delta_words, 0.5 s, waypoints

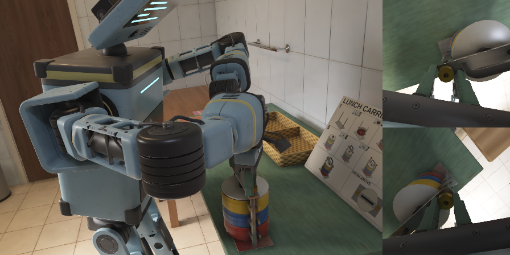R 104 437 671, 0 100 0, -37 0 -93, 25. L 85 432 825, 8 100 -2, -37 1 -93, 36. Base. Camera 1482, -4 36 93, 99 11 0

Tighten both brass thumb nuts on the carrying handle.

R down 1 tipaway 0 close 25 L right 1 down 1 tipaway 1 tipleft 4 B500500500
